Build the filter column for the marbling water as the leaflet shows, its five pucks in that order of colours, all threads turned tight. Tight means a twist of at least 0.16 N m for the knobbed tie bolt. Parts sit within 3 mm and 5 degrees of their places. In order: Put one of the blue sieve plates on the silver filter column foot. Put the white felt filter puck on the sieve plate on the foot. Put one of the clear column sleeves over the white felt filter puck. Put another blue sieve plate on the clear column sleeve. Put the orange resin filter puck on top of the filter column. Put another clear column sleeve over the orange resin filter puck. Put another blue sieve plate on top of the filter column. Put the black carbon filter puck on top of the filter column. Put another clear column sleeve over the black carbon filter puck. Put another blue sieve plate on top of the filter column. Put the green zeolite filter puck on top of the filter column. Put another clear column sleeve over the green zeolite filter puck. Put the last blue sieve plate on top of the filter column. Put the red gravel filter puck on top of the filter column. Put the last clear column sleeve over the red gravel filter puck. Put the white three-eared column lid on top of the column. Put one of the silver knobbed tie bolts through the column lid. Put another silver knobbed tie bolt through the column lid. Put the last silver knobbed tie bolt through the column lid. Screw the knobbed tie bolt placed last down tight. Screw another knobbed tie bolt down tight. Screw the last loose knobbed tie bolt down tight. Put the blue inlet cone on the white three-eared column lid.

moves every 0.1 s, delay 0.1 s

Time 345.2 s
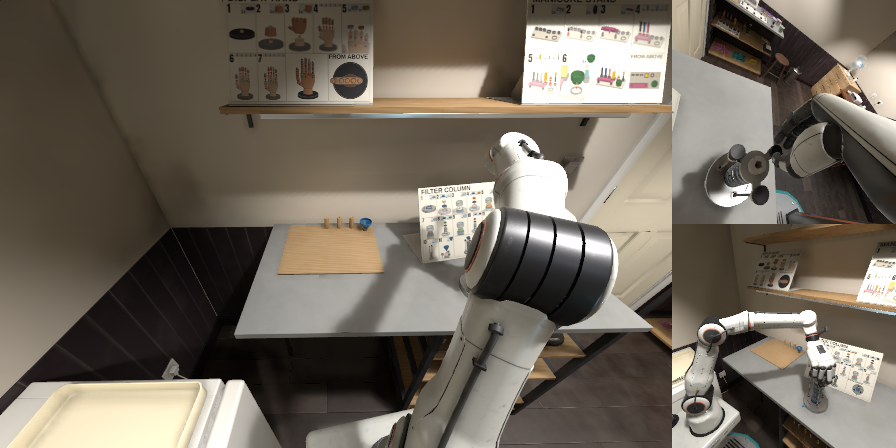C536 R636607368500600498595499470015t521548676i534585678m509585678r486558593l469556584e547540284

R499498498502461499500
R499498497502463499500
R499497497502466499500
R500498498502468500500
R500498498502470500500
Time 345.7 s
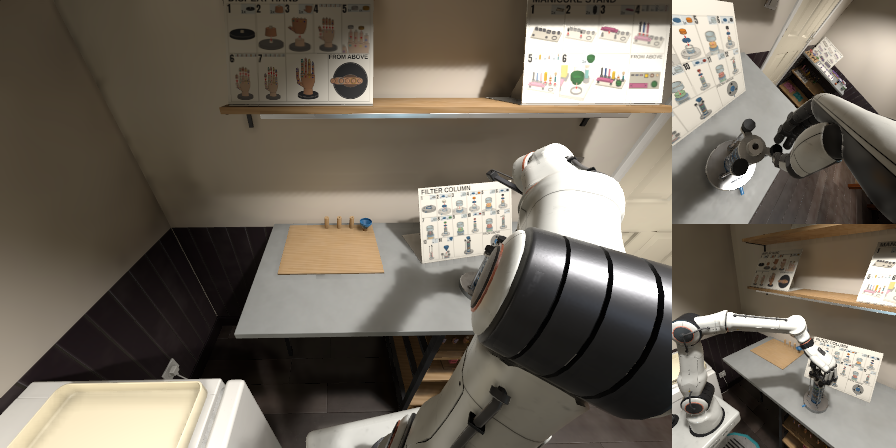C536 R635607368501600499592500539015t521548676i534585678m509585678r486557594l470556585e541537270

R501499498502473500500
R501499498502473500500
R501498499502474500500
R501498499501474500500
R501499499501474501500
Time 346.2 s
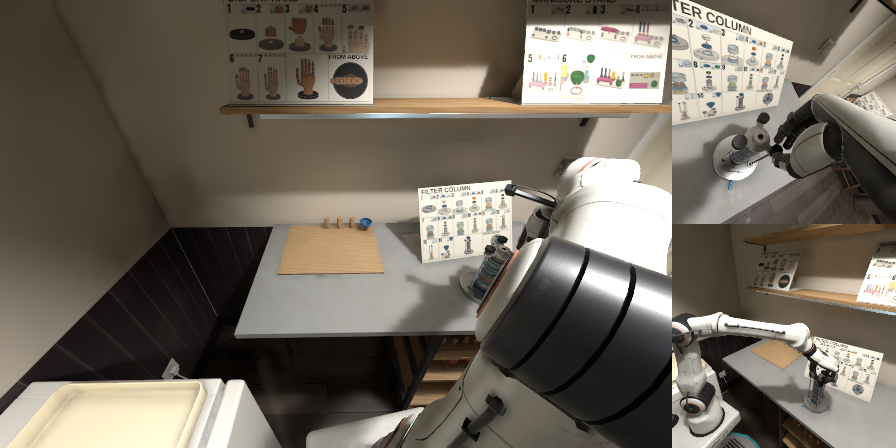C536 R636606367501600500557499582015t521548676i534585678m509585678r486557594l470556585e543537269

R501500499501472501500
R501499499501470501500
R500499499501469501500
R501499499500466501500
R501500500500464501500
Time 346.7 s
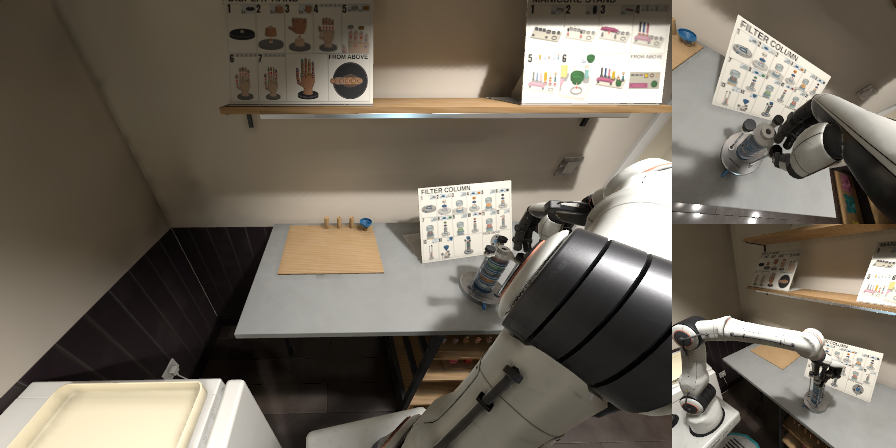C536 R636606367501600501509499600015t521548676i534585678m509585678r486557594l470556585e554539275

R501500500500462502500
R501500500500462502500
R501500500499461502500
R500500500499463502500
R499500501499465502500
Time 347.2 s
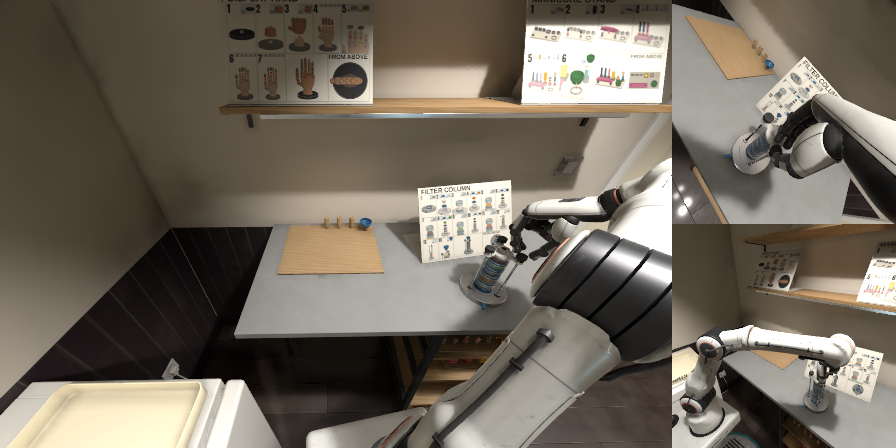C536 R637606367501600502436499577015t521548676i534585678m509585678r486557594l470556585e575551288

R499499501498469502500
R499500501498480502500
R499500500499490501500
R498499499499497501500
R498499499
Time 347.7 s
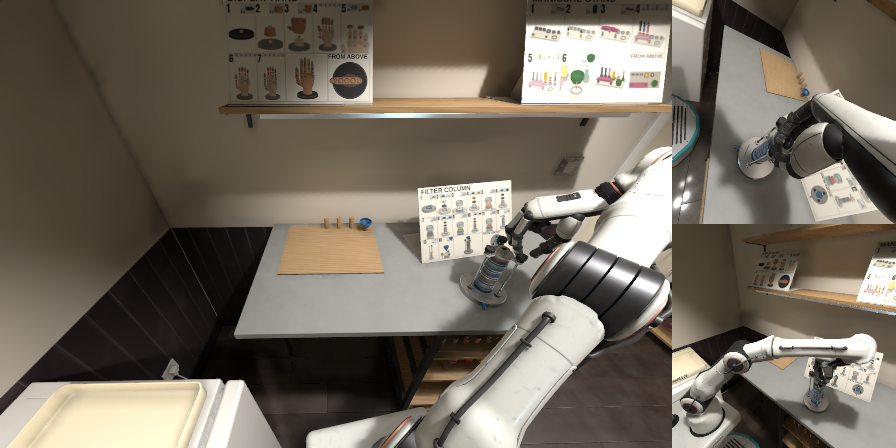C536 R637606367500600501415499553015t521548676i534585678m509585678r486557594l470556585e584561296

hold
hold
R499506499
R499512499500502500500
R499509499500513500500
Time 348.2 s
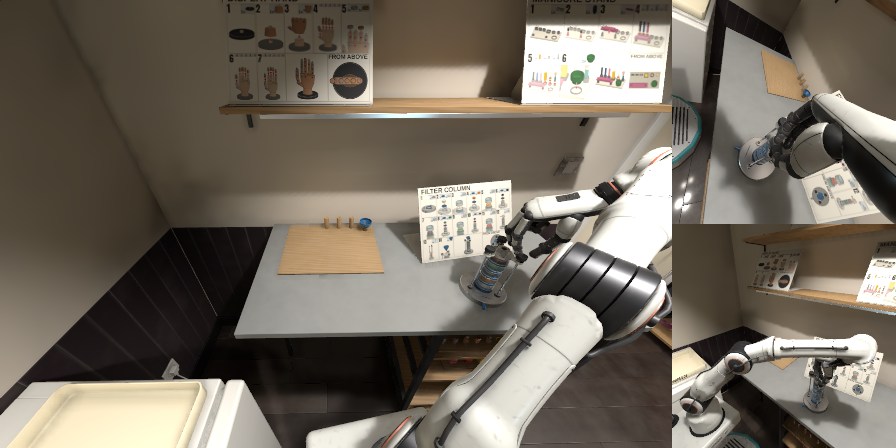C536 R637609367499600500415499553015t521548676i534585678m509585678r486557594l470556585e584560296

R499502498500524499500
R499500498501532499500
R499500498501536499500t501502500i499499500
R499499498501538499500m500498500
R498499498502539498500
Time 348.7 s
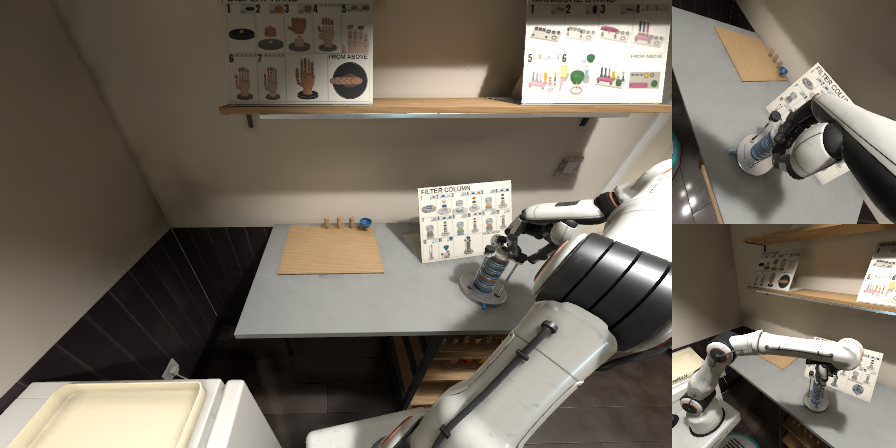C536 R636610367498600499459500591019t521546677i534586678m509587678r486557594l470556585e569547284

R498499498502539498500t502503499
R498498498502538498500i500498499m500497499
R498498499501536498500t502504499m500496499
R498498499501533498500
R498498499501530498500i499497499m500495498
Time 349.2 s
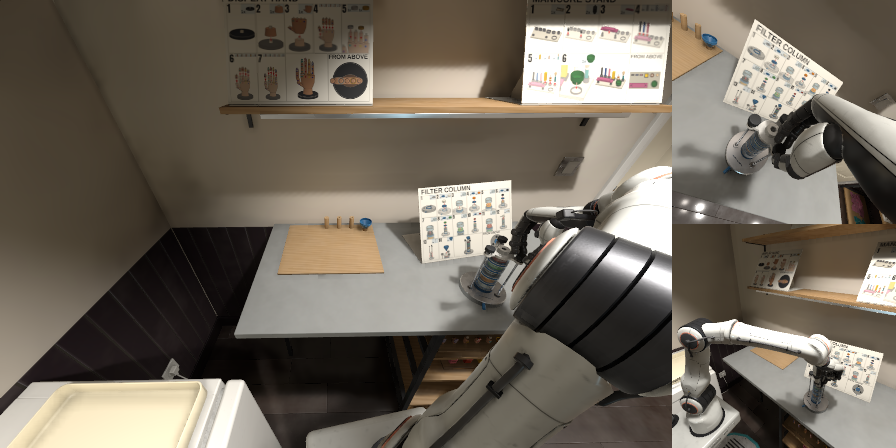C536 R636610367498600500521500598019t521547677i534586678m509587679r486557594l470556585e550538273

R498498499501528498500
R498498499500527498500t501504499
R498498499500526498500m500495498
R498498499500526498500t500505499i500496499
R497498500499525499500m500494497
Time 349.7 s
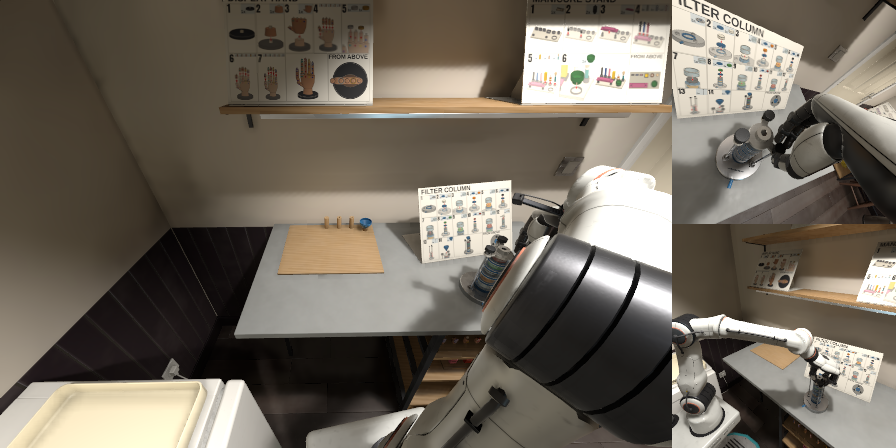C536 R636610367500600502570499571018t522547677i534586678m509587679r486557594l470556585e541536269

R498498500499526499500
R498498500500527499500m499493497
R498498500500529499500i499496499
R498498500499532499500m499492497
R498498501499536499500t500505499i499495499
